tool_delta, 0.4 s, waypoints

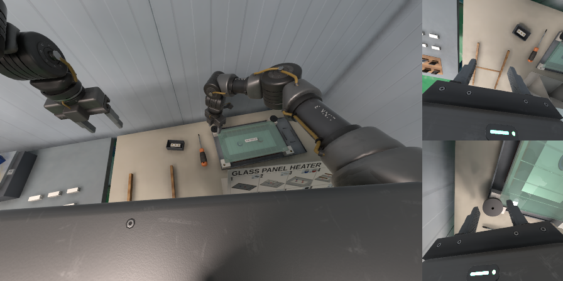R 20 654 454, 0 100 -1, 67 0 -74, 60. L -324 353 252, 0 100 0, 98 0 22, 70. Base. Camera 1552, 0 87 49, 100 0 0

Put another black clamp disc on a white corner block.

R500500477500500500501 L500500500 B500500500
